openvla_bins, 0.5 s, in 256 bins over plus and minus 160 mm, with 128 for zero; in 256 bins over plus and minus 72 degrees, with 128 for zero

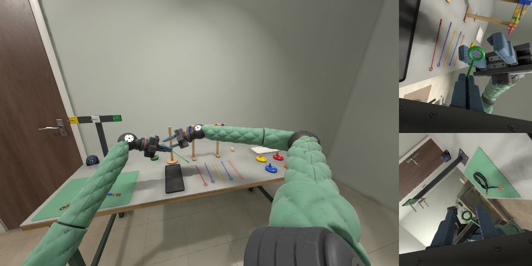R -195 67 784, -93 36 2, 35 93 -13, 36. L -168 92 740, 85 24 47, 34 -93 -15, 3. Camera 544, 0 -94 -33

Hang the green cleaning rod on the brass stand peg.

199 107 147 128 128 128 84 116 123 146 141 113 149 0
